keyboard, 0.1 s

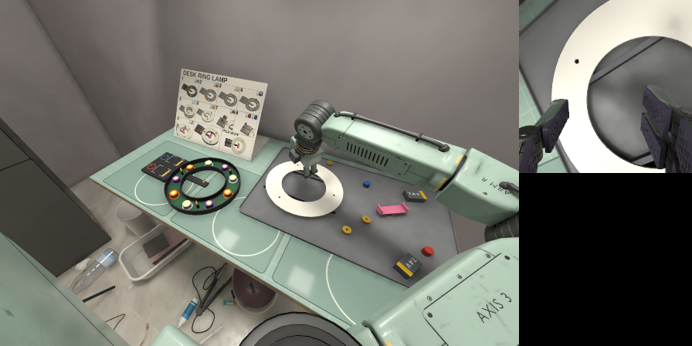R 137 434 498, 6 90 42, 50 34 -80, 66. Base. Head 28 43. Camera 521, 0 68 73, 100 0 0

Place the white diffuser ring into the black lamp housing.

> d16 s5 i1 q8 l5
